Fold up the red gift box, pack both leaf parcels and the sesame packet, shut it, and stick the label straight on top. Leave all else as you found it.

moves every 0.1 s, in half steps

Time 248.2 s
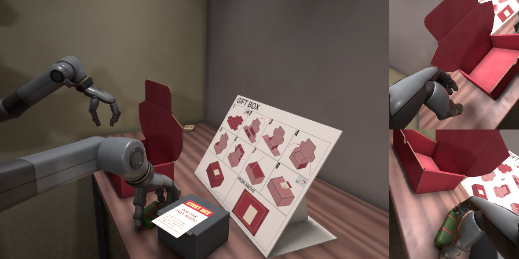C517 R479600404501600502550498587089t517490623i528600625m506591625r483591621e413543310 L420568495500600500404500473032t517477623i526430625m506429624r485429621e318563480

Rt500513503i500497501m500499500
Rt500512503i500496501m500497500r500498500
Ri500496501m500495500
Rm500494500
Rr500497500
hold
Rr500497500
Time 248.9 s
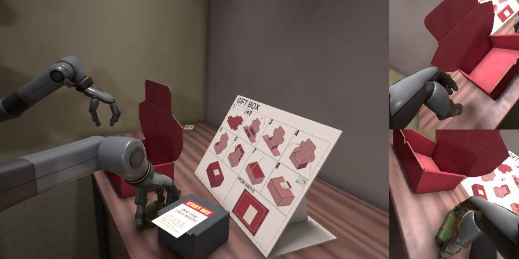C517 R479600404501600502550498587083t517496624i528597626m506593625r483593621e413543310 L419568495500600500404500473032t517477623i526430625m506429624r485429621e318563480

hold
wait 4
R500454500
R498408503t499507501r500497500
R492390518501506498500
R480402539500514500500 L498500499
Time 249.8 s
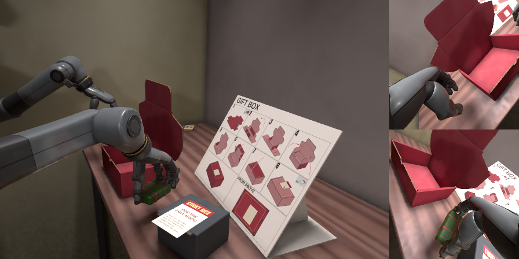C517 R478585405501600502551498586082t517496624i528597626m506592625r483592621e415538309 L420568495500600500404500473032t517477623i526430625m506429624r485429621e318563480

R472422567500522500500r500496500
R465442588500526500500
R461458595498530499500
R459470599498532499500t499507501
R456494599500532500500
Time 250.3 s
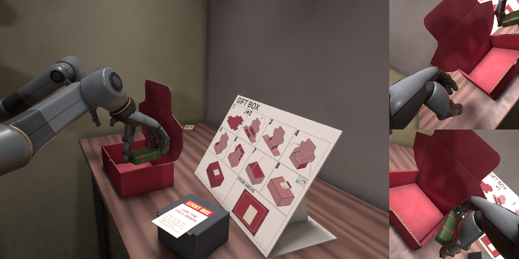C517 R467570431501600501573498568081t516497624i528597626m506592625r483592621e420540326 L420568495500600500404500473032t517477623i526430625m506429624r485429621e318563480

R457516598500530500500e505518594
R459528599500530500500e499516598
R462526593501528498500
R475516557501516498500
R489506519
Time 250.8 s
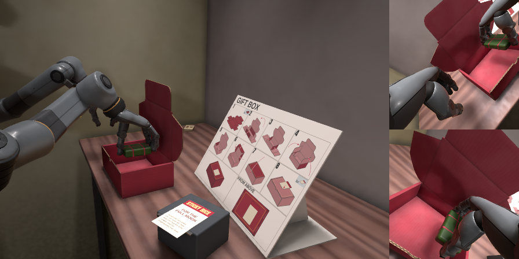C517 R458576452502600500586498551081t516497624i528597626m506592625r483592621e419544350 L419568496500600500404500473032t517477623i526430625m506429624r485429621e318563480

Ri501499500
R500498496502500501500i501499500
R501498498i501499500
R500506500i501499500m500495500r500496501
R502538501i501500500
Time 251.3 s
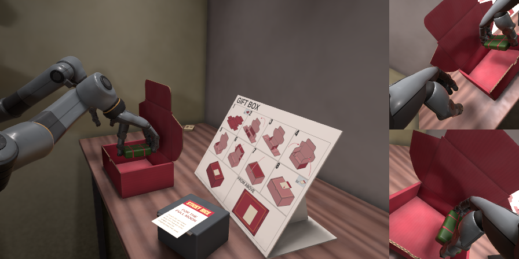C517 R458577452502600501586498551081t516497624i528596626m506592625r483591621e419544349 L420568495500600500404500473032t517477623i526430625m506429624r485429621e318563480

R503572499i501500500
R504588497i500499500r500498500
R503584499
R501558503t500506501
R501528503t500507501
